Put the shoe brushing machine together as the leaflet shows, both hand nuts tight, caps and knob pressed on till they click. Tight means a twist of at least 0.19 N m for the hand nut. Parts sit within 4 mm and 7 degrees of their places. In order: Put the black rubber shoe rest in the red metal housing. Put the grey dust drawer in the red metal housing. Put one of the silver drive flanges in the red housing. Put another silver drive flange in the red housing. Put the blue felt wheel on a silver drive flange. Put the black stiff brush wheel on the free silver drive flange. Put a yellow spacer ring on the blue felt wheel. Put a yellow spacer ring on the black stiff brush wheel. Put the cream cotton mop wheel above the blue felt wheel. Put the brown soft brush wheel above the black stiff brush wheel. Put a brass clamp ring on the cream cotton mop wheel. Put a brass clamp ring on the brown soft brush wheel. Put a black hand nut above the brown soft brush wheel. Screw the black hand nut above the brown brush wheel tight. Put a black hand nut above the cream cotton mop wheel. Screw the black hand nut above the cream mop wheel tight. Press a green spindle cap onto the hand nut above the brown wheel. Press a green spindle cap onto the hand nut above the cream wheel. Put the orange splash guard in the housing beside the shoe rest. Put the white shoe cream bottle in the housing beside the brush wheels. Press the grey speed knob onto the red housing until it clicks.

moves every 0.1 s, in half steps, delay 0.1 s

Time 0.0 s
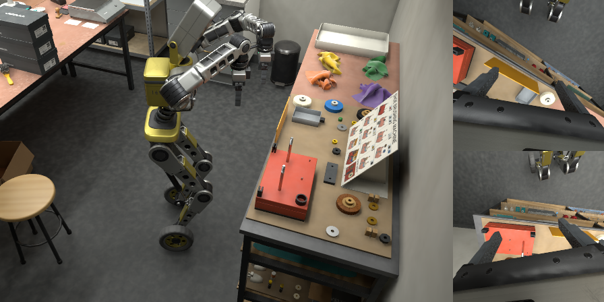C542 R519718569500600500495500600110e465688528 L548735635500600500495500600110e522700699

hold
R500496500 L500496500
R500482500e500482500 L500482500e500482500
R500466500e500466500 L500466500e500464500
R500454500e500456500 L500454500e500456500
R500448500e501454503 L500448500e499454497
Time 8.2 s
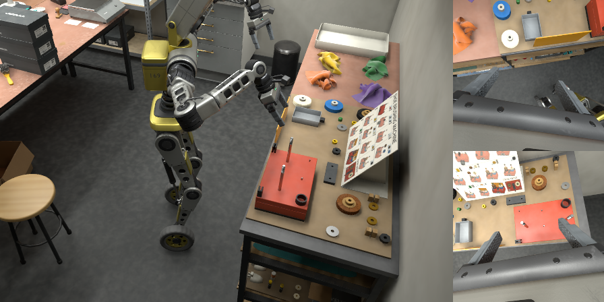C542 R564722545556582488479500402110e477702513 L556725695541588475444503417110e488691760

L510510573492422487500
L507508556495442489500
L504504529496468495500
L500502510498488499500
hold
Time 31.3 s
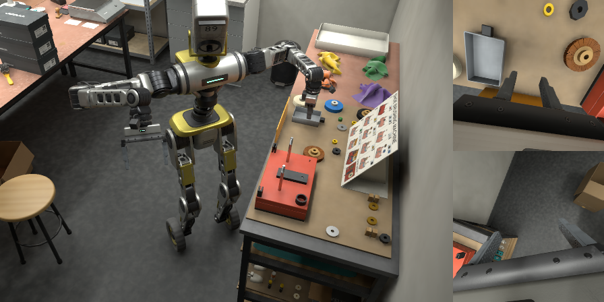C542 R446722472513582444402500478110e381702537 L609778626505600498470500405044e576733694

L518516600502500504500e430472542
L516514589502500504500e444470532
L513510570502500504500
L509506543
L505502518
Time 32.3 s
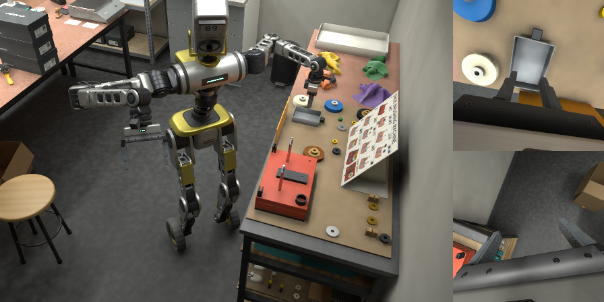C542 R446722472513582444402500478110e381702537 L615782650501600500470500405044e564728701

L554536481
L556536483500500500500e553508473
L556536483e551506472
L553536483500500500500e545504473
L537536489
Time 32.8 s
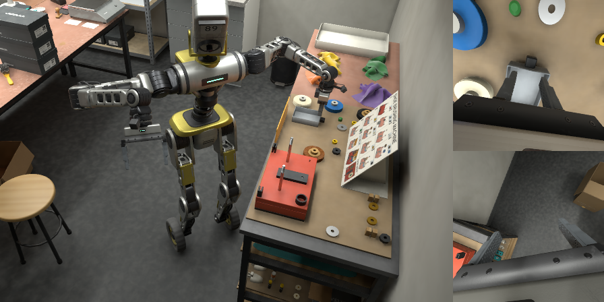C542 R446722472513582444402500478110e381702537 L629791646500600500470500405044e575729695

L522536493
L509534497
L503534499
L500534500
L500532500e502510497
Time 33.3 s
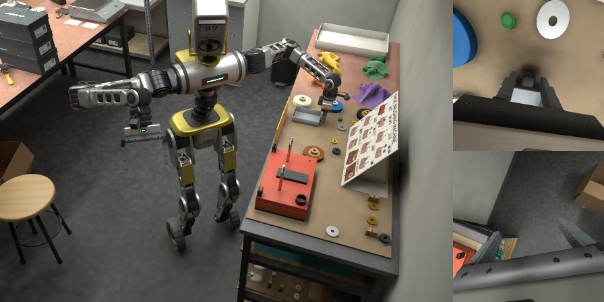C542 R446722472513582444402500478110e381702537 L633802644500600501470500405044e582729691

L498520499
hold
L499500502
hold
L500500500500500500460
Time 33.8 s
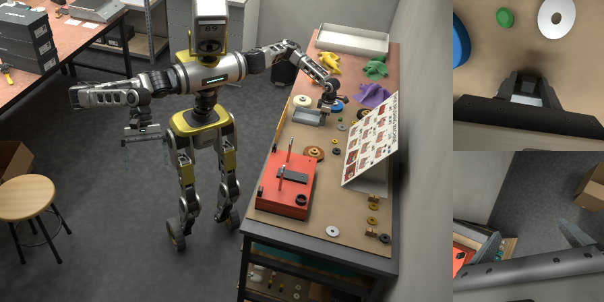C542 R446722472513582444402500478110e381702537 L633805644500600500470500405044e582730691

L500500500500500500460
L500498500500500500460
L500500500500500500490
L500496500500500500490
L501474498500498500490
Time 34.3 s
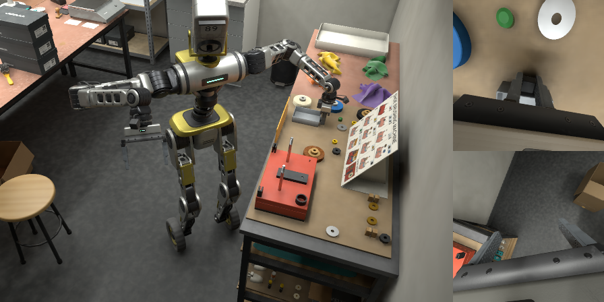C542 R446722472513582444402500478110e381702537 L633804644500600500470500405023e582730691

L505450493
L515434479500494500500e513492492
L527428465500490500500e529492479
L536428455501488503500e544488467
L539428451502486501500e548484463
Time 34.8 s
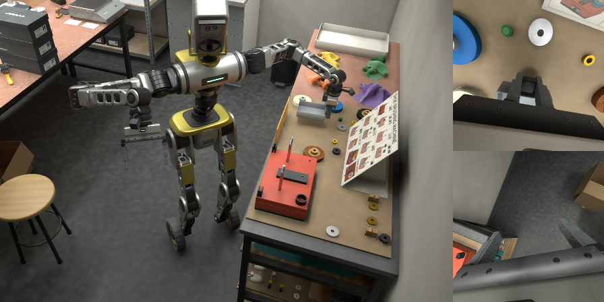C542 R446722472513582444402500478110e381702537 L638787637500600500477500403023e587727687

L538428448500486500500e548480458
L536432452500486500500e543480459
L529446462500488500500
L522460472500492500500
L513478485
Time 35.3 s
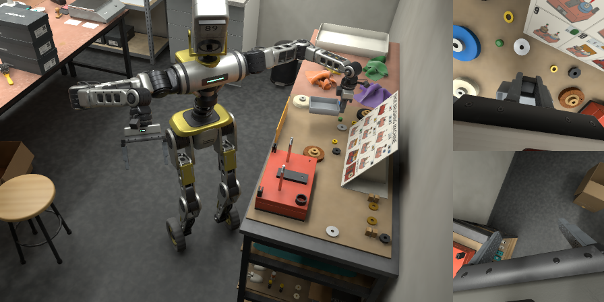C542 R446722472513582444402500478110e381702537 L647771626500600500488500401023e597723678

hold
hold
hold
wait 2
B500500493
B500500479
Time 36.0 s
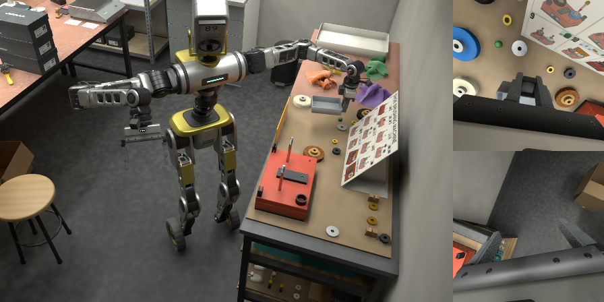C542 R445722472512582444402500479110e381702537 L648770624500600500488500401023e598722676

L499498497 B500500464
R497500501 B500500452
R497500501 L499500497 B500500442
R497500501 B500500434
B500500430
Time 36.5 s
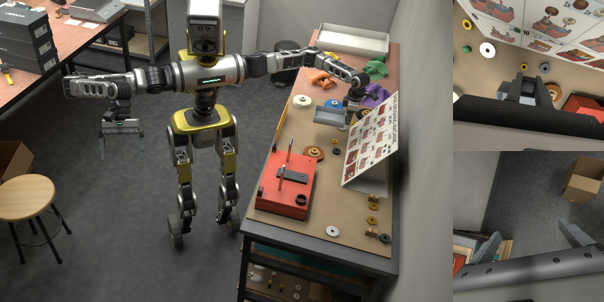C542 R422722480503582443400500495110e370702553 L647771597500600500472500404023e605722660

L498498499 B500500428
B500500429
B500500434
B500500441
B500500451
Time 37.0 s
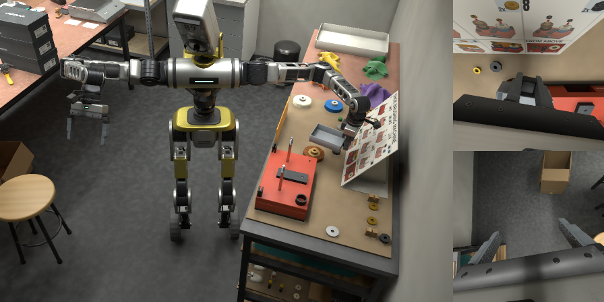C542 R386722503487582444403500523110e356702591 L634770552500600501446501416023e612722620

L502500501 B500500464
B500500478
R503500499 L501500503
R504500498 L502500504
hold
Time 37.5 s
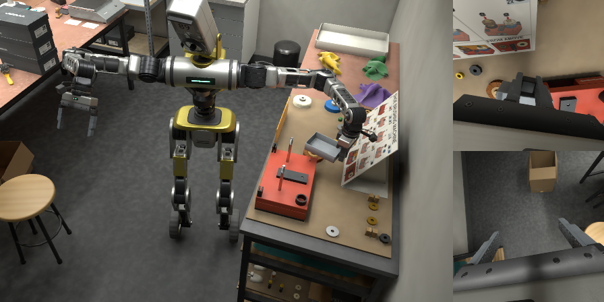C542 R378722511483582445405500531110e354702600 L629770541500600501440501420023e612722610

hold
hold
L484496484500494500500
L466494464500488500500
L453492445500486500500
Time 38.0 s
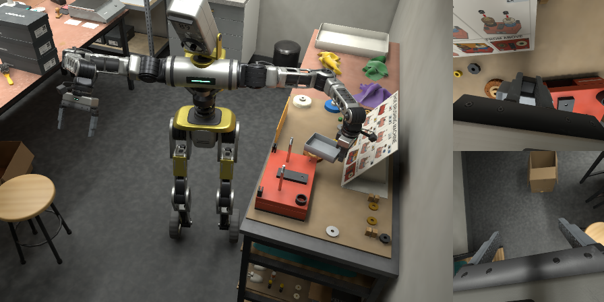C542 R378722511482582445405500530110e355702600 L626770538500600500443500418023e613721608

L445490435500482500500
L443492431500480500500
L442496433499480502500
L433498449499478502500
L426496473500476500500
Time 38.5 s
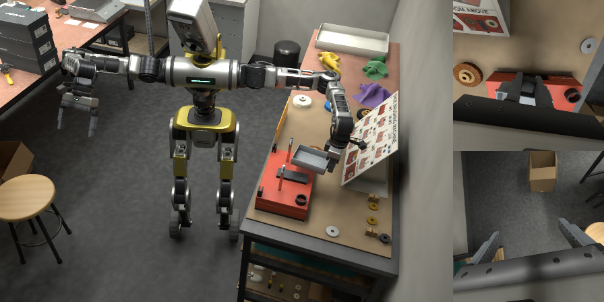C542 R378722510482582445405500530110e355702600 L609769521500600500460500408023e613715593

L436494494500480500500
L451494508499484502500
L473498508
hold
L500500500502500501500
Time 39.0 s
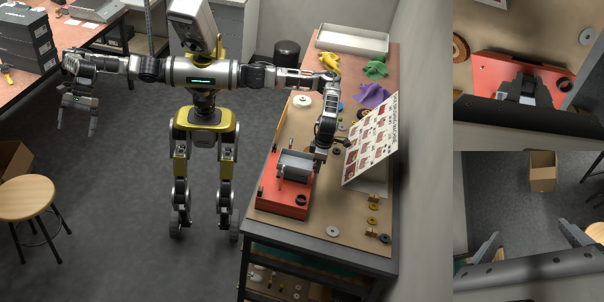C542 R378722511482582445405500530110e355702600 L599768521500600500471500404023e612714592

hold
L506498499
L527498492
L555500484
L578500476501500503500
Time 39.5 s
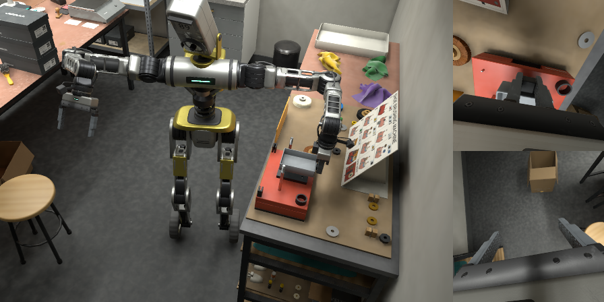C542 R378722511483582445405500530110e355702600 L605768519500600500471500404023e612714591

L593504472501500503500
L591526473
L585550476e490494462
L581566478e487496455
L574572481498500496500e484502450
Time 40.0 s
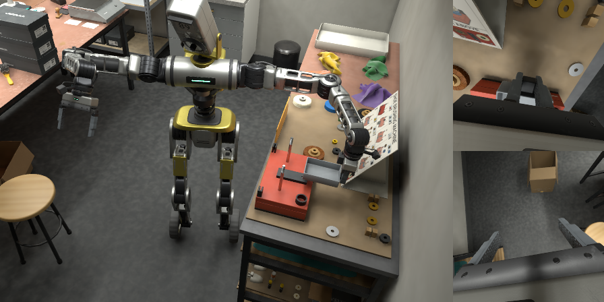C542 R378722511482582445405500530110e354702600 L628777512498600501471500404023e610712580

L555576487
L536576491
L517572497
L503564499
L493546503
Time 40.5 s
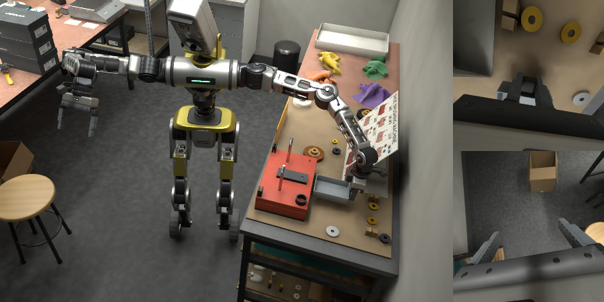C542 R378722510483582445405500530110e355702600 L637795510500600500471500404023e607716571

L488528504
L485512504
L485504504
L491500503
hold
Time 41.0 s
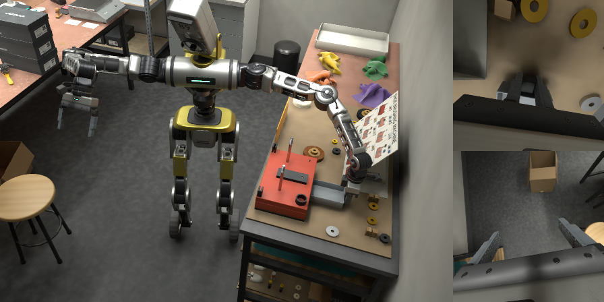C542 R378722511483582445405500530110e355702600 L634801511500600500471500404023e607718572

hold
L475498507
L449500514
L439500518
L436500519
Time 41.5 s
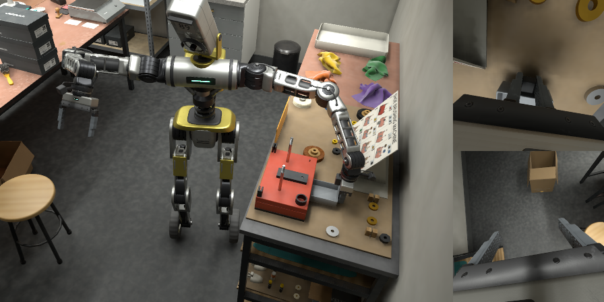C542 R378722511483582445405500530110e355702600 L625801513500600500471500404023e609717577

L435500521
L436498519
L439500518
L443500516
L456500514
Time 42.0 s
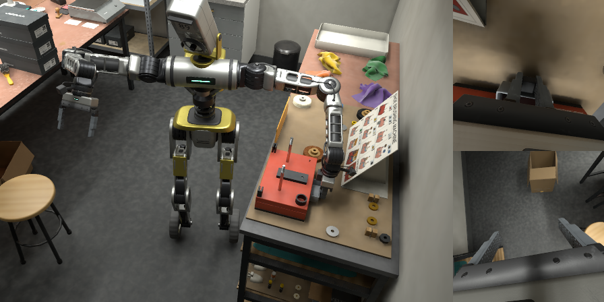C542 R378722511482582445405500530110e355702600 L609801518500600500471500404023e611716583

L468500512
L472500510
L475500507
L485500504
hold
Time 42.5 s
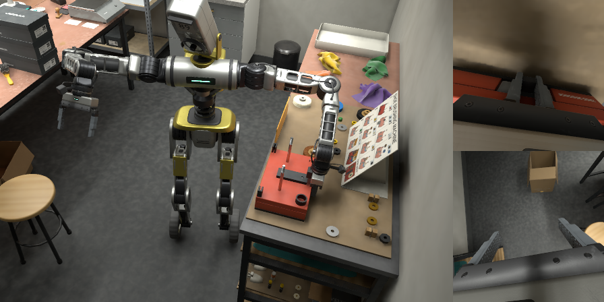C542 R378722511483582445405500530110e355702600 L601801521500600500471500404023e611716586

hold
L499500502500500500514
hold
hold
L500500500
L505486496
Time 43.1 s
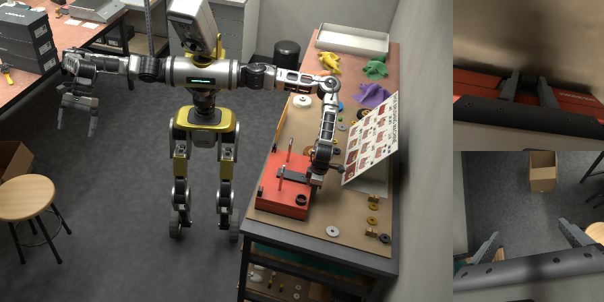C542 R378722511482582445405500530110e355702600 L601801521500600500471500404037e611716586

L516464494
L526446491498502499500
L530438484497506498500
L530452467493516493506
L524478448487532486500
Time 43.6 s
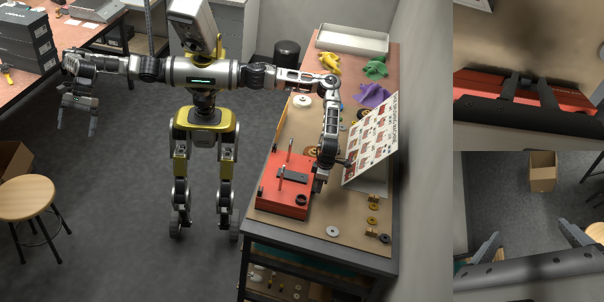C542 R378722511483582445405500530110e355702600 L607789518501600498468498405041e612715588

L516498435481544482506
Re500502500 L511508432478548480500e494492474
L511512432478548480505
L510510429478548480500
L508512432478548480506
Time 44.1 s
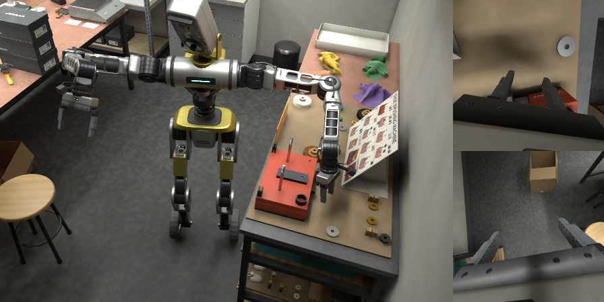C542 R378722511483582445405500530110e354702600 L610789502512597479435492425054e610714582

L508510432476548479500
L506510431478548480505
L505510433478546480500
L505508440480540484503
L503506453485532487500
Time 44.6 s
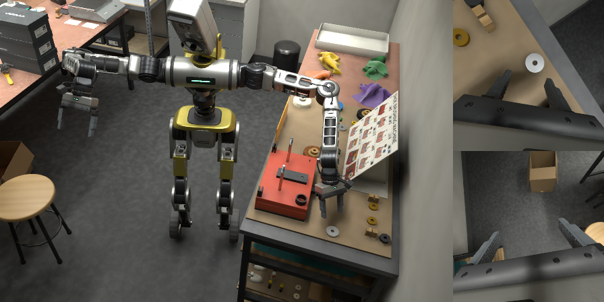C542 R378722510483582445405500530110e354702600 L612792481515586451406497466068e607716574

L503504471490522490500
L501502488
hold
L500500500
hold
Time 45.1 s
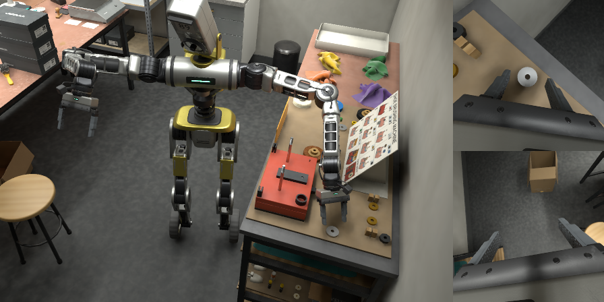C542 R378722511483582445405500530110e354702600 L613793476512582444402500479068e607717572

L501510496
L500526490497500501500
L501536488
L502534489
L501528488
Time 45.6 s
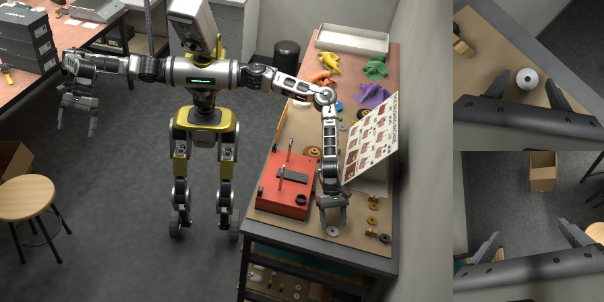C542 R378722511483582445405500530110e354702600 L613799474512582443402500479068e605719568

L502526489
L502518494
L501508498
hold
hold
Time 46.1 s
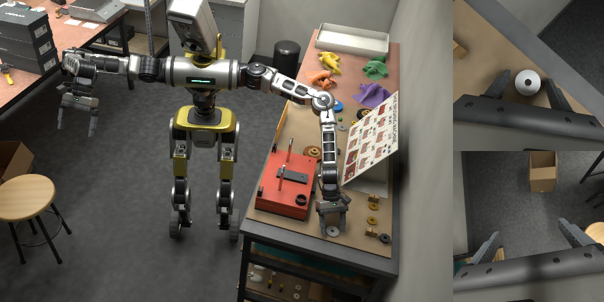C542 R378722511483582445405500530110e354702600 L613803472512582443402500479068e603721565

L500500500500502500460
L500500500500502500460
L500500500500500500460
L498500499500500500490
L500496500500500500490e499492497
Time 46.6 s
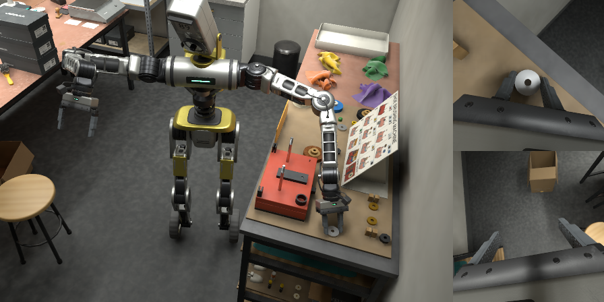C542 R378722511483582445405500530110e354702600 L613803472512582443402500479046e603721565

L499472502500500500490
L495442507
L488418521
L482408534
L476404542
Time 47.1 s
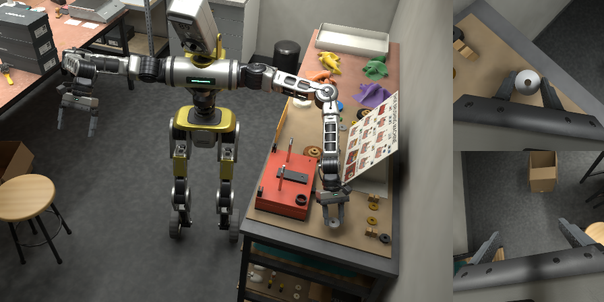C542 R378722511483582445405500530110e355702600 L611787477512581443402500479046e608715575

L474404545
L475406543
L474410541
L478424536
L483444527
